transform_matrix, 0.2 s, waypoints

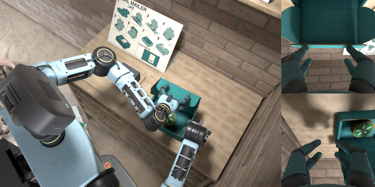R 530 -173 953, 41 14 -90, -31 95 0, 33, tips 19 -25 131, 19 25 131, -19 25 131, -19 -25 131. L 543 -4 1040, 83 31 -46, -35 94 0, 91, tips 19 52 131, 19 -55 131, -19 -52 131, -19 51 131. Base. Camera 117 -311 1989, 28 38 -88, 79 -61 -1
right matrix: -0.855 -0.313 0.413 0.530 -0.283 0.950 0.135 -0.173 -0.435 -0.001 -0.901 0.953; gripper: 0.033; thumb: 0.019 -0.025 0.131; index: 0.019 0.025 0.131; middle: -0.019 0.025 0.131; ring: -0.019 -0.025 0.131
left matrix: -0.431 -0.353 0.830 0.543 -0.161 0.935 0.315 -0.004 -0.888 0.002 -0.460 1.040; gripper: 0.091; thumb: 0.019 0.052 0.131; index: 0.019 -0.055 0.131; middle: -0.019 -0.052 0.131; ring: -0.019 0.051 0.131
base: 0.000 0.000 0.000

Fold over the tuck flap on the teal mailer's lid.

right matrix: -0.855 -0.313 0.413 0.530 -0.283 0.950 0.135 -0.173 -0.434 -0.001 -0.901 0.952; gripper: 0.034; thumb: 0.019 -0.024 0.131; middle: -0.019 0.026 0.131
left matrix: -0.488 -0.354 0.798 0.572 -0.184 0.935 0.303 0.008 -0.853 0.001 -0.522 1.093; gripper: 0.088; index: 0.019 -0.053 0.132; middle: -0.019 -0.052 0.132; ring: -0.019 0.052 0.131
